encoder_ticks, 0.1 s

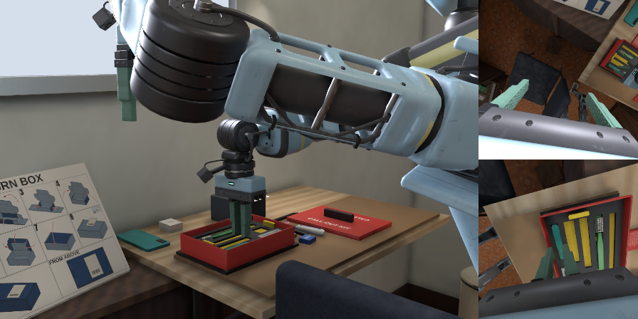R joints 103 12 -85 76 -100 90 -12, 537 -21 87, -4 2 -100, 97 -24 -4, 18. L joints 132 49 -76 94 -76 115 -131, 490 297 376, 1 0 -100, 0 -100 0, 110. Torso joints 418. Base. Camera 3 867 438, 51 -84 -19, -86 -52 -1
3224,2179,1081,2916,915,3069,1913,18,3553,2608,1181,3117,1179,3358,561,110,418,0,0,2048

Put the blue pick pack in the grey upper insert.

3225,2266,1082,3029,915,3079,1918,22,3553,2607,1181,3118,1179,3358,562,110,418,0,0,2048
